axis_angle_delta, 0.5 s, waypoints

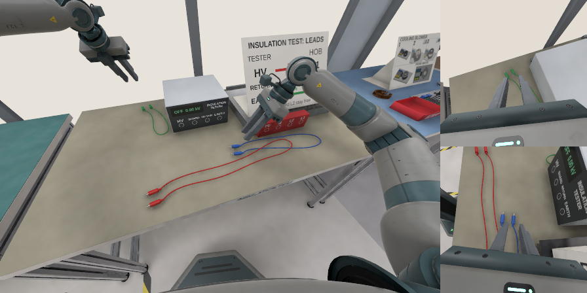R 549 -153 72, -1 49 -87, 100 3 0, 30. L 803 302 203, 54 -2 -84, 3 -100 4, 30. Base. Camera 135 -8 455, 68 -7 -73, -10 -99 0

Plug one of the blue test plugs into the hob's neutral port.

right position: 0.0 0.0 0.0
left position: 1.3 2.7 -0.3; rotation: 0.47 -0.09 0.88 5.2
base: 0.0 0.0 0.0
